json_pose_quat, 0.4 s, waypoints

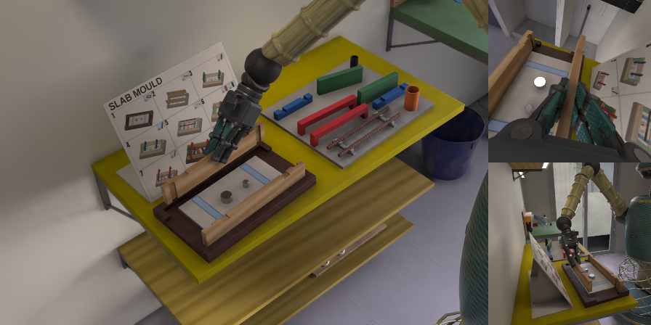R 774 149 106, 10 70 -71, 99 -14 0, 15. Base. Camera -64 958 1141, 50 -54 -68, -77 -63 -7
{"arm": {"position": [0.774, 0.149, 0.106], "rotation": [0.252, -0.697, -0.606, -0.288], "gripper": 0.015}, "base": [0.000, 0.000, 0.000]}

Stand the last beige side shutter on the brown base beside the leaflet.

{"arm": {"position": [0.774, 0.150, 0.093], "gripper": 0.000}}
